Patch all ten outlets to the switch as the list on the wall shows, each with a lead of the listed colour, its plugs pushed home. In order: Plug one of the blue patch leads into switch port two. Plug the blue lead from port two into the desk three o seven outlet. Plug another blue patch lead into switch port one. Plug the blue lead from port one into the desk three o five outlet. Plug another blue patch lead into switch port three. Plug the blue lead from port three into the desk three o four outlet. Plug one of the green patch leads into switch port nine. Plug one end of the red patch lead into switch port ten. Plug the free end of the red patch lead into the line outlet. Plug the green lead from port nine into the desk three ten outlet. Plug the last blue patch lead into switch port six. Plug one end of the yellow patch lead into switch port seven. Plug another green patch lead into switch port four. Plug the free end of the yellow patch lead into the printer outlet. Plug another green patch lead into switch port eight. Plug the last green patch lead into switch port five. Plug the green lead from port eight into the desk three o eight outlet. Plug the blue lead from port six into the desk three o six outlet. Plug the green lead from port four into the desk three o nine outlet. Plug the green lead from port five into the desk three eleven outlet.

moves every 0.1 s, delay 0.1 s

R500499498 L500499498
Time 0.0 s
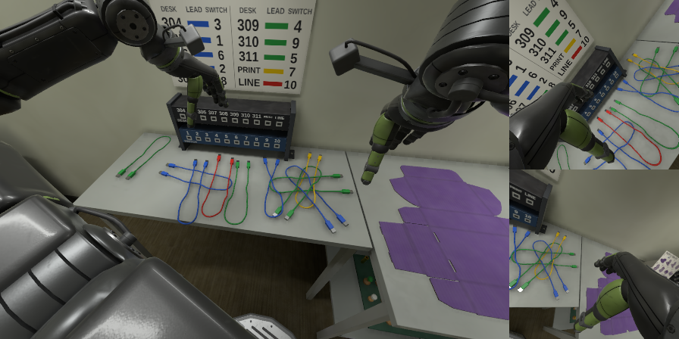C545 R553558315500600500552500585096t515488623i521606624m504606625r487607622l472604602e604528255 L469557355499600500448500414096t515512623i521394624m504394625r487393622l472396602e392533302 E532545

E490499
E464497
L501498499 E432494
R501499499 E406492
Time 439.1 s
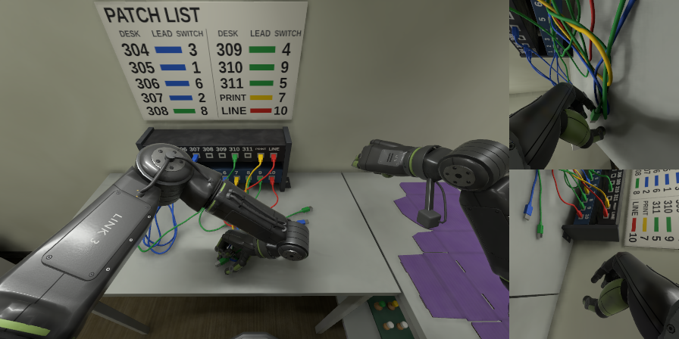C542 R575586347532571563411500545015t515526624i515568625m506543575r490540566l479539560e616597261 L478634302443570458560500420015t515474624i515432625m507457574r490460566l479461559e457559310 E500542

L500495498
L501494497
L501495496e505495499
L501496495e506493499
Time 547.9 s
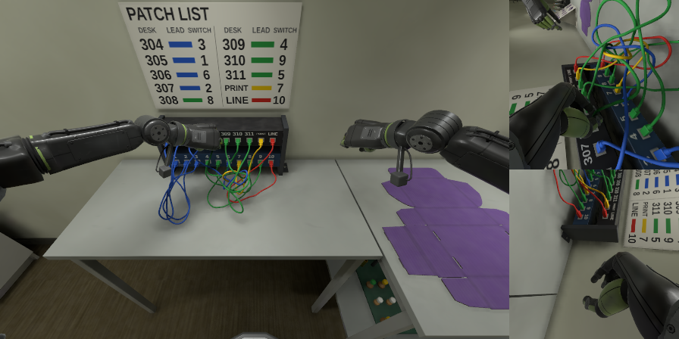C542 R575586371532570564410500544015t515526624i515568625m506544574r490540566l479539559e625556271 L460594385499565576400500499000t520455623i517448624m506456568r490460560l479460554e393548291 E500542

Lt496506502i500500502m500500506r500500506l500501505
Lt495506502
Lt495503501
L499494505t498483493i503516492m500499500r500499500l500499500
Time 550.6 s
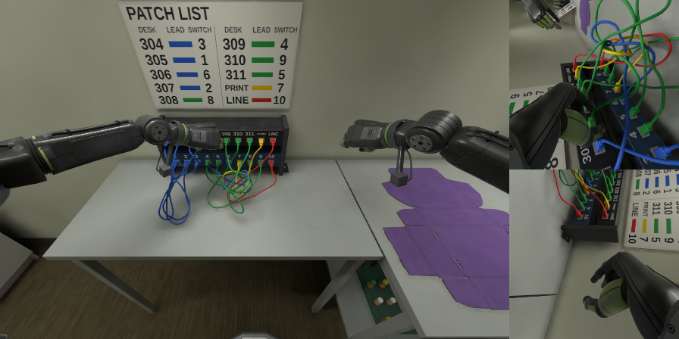C542 R575586371532570564410500544015t515526624i515568625m506544574r490540566l479539559e625556270 L460593385498564577400500498015t516473624i515431625m507457573r490459563l479461558e393548290 E500542

Li499500500r500500502
Li500504500r500500502
Li500505500
L500499498
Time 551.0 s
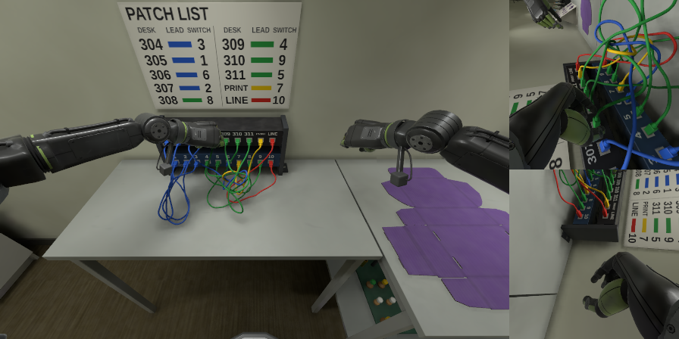C542 R575586371532570564410500544015t515526624i515568625m506544574r490540566l479539559e625556270 L460593385498564576400500498014t515473625i515431626m507457574r490459565l479461560e393548290 E500542

hold
Li500501500
hold
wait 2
L496484483500497500500t500501500i500499500
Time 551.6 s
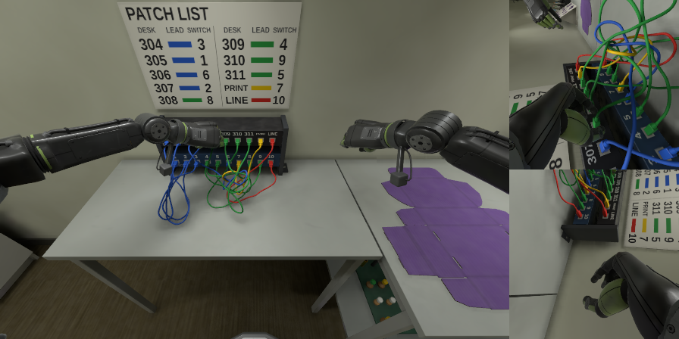C542 R575586371532570564410500544015t515526624i515568625m506544574r490540566l479539559e625556270 L460592384498565576400499497013t515473625i515433626m507457574r490459565l479461560e393548290 E500542

L490472469499493499500
L474477472499488499500e481472474
L459491483498484499500e482484475
L452498491498482499500
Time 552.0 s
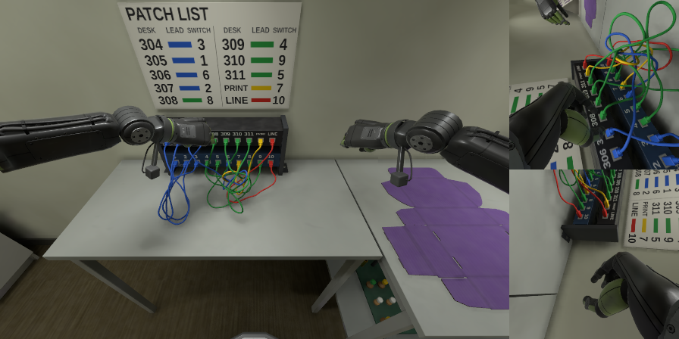C542 R575586371532570564410500544015t515526624i515568625m506544574r490540566l479539559e625556270 L449584375486565575402501481015t515474625i515432626m507457575r490459565l479461560e385537280 E500542

L451501495498481499500
L451501495498481499500
L450499494498482499500
L450499494498482499500
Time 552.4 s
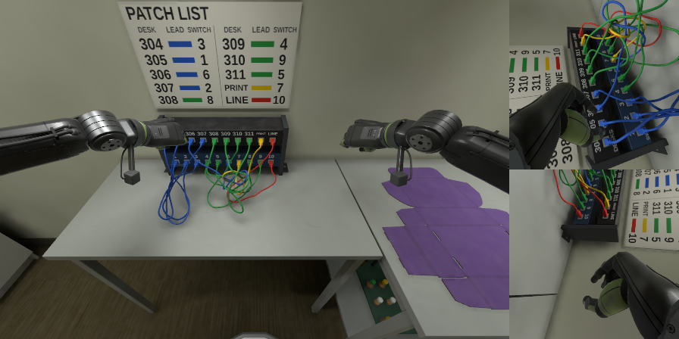C542 R575586371532570564410500544015t515526624i515568625m506544574r490540566l479539559e625556270 L424585371465568564413501451015t515474625i515432626m507457575r490459565l479461560e377540269 E500542

L451499494499481500500
L451500495499481500500e492504486
L451500495498482499500e493501486
L456499496498482499500
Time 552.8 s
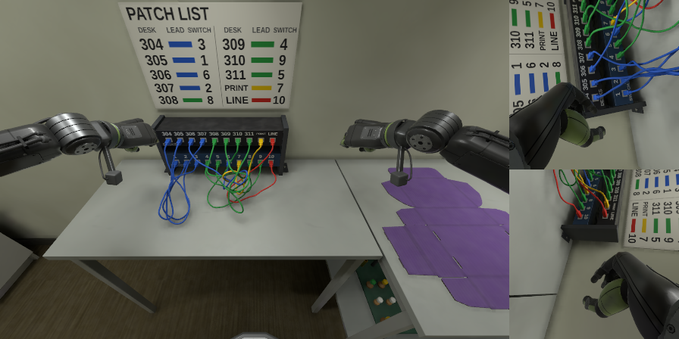C542 R575586371532570564410500544015t515526624i515568625m506544574r490540566l479539559e625556270 L401586368450571550430501429015t515474625i515432626m507457575r490459565l479461560e373543262 E500542

L464500497499483500500
L479500498500489500500
L494499498
hold
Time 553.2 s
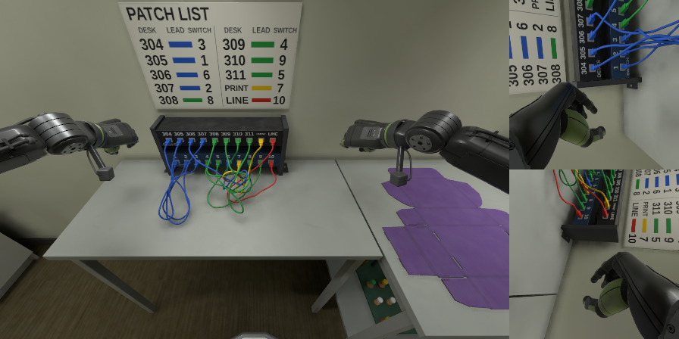C542 R575586371532570564410500544015t515526624i515568625m506544574r490540566l479539559e625556270 L394586367444571543440501420015t515474625i515432626m507457575r490459565l479461560e372544260 E500542

hold
hold
hold
hold
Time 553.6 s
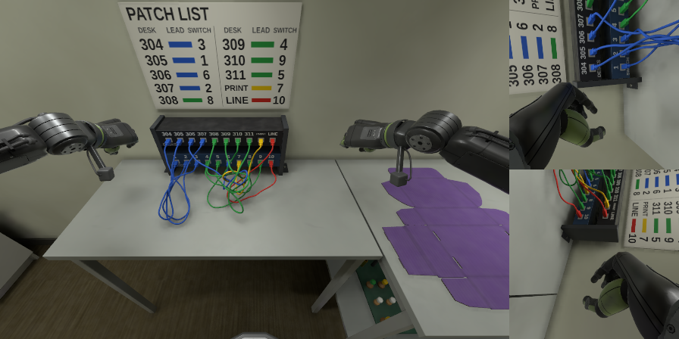C542 R575586371532570564410500544015t515526624i515568625m506544574r490540566l479539559e625556270 L394586367444571543440501420015t515474625i515432626m507457575r490459565l479461560e372544260 E500542

L501499499
hold
hold
hold
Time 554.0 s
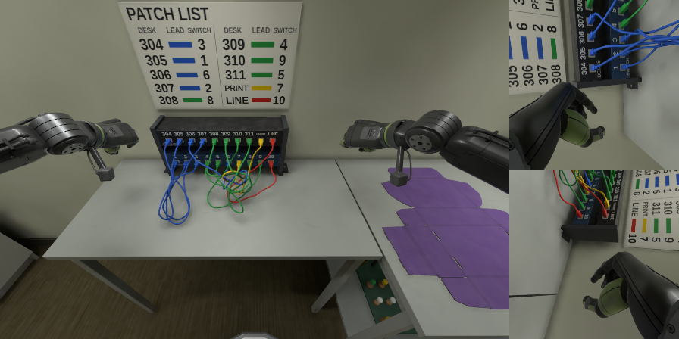C542 R575586371532570564410500544015t515526624i515568625m506544574r490540566l479539559e625556270 L394586367444571543440501420015t515474625i515432626m507457575r490459565l479461560e372544260 E500542

done
